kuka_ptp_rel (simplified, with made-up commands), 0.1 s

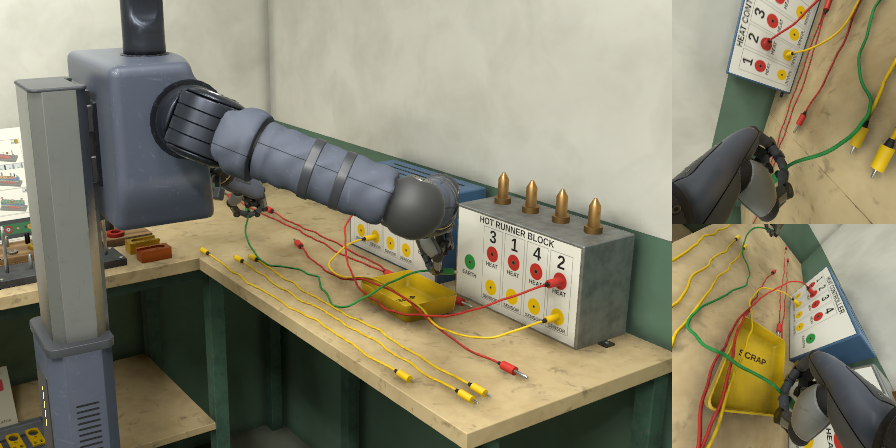R joints 65 43 -83 92 76 -42 -28, 571 -121 933, 21 -7 -98, 31 95 0, 0, tips 17 37 107, 19 52 109, 7 44 70, -10 41 61, -22 39 56. L joints -20 29 19 125 20 -65 -20, 415 437 930, 15 45 -88, -97 26 -3, 0, tips 17 -39 106, 20 -50 107, 6 -44 66, -10 -40 59, -21 -40 54. Torso joints 791. Base. Camera -403 -1475 1542, 46 84 -29, 87 -49 0

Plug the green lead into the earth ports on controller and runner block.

R: PTP_REL {A1 0.29, A2 -1.03, A3 0.21, A4 -1.84, A5 2.05, A6 -0.96, A7 -2.68}
R: SET_ring({ring_x 0.1, ring_y -0.6, ring_z 1.1})
L: PTP_REL {A1 0.76, A2 0.22, A3 -2.70, A4 1.61, A5 0.61, A6 -0.20, A7 -0.58}
L: GRIP(0.3)
L: SET_thumb({thumb_x 0.4, thumb_y -2.3, thumb_z -2.3})
L: SET_index({index_x 0.2, index_y 1.9, index_z -1.7})
L: SET_middle({middle_x 0.0, middle_y 0.0, middle_z -1.0})
